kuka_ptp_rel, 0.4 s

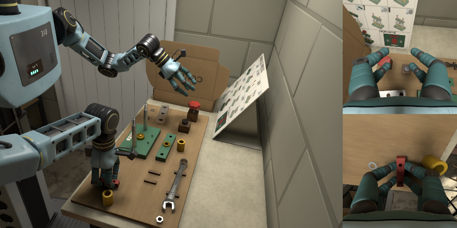R joints 71 56 -93 124 -110 80 -20, 365 -176 883, 0 0 -100, 0 -100 0, 9, tips 19 -11 130, 19 14 130, -19 14 130, -19 -12 130. L joints 29 32 -25 119 -159 82 -58, 582 192 1044, 76 -7 -64, -9 -100 0, 42, tips 19 29 131, 19 -29 131, -19 -29 131, -19 29 131. Torso joints 738. Base. Camera 563 -669 1443, -4 85 -52, 99 9 7

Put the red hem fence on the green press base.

R: PTP_REL {A1 6.21, A2 -4.77, A3 5.06, A4 -0.15, A5 8.54, A6 7.08, A7 -6.50}
R: GRIP(0.0)
L: PTP_REL {A1 0.00, A2 0.01, A3 0.03, A4 -0.10, A5 0.05, A6 -0.08, A7 -0.05}
L: GRIP(42.3)
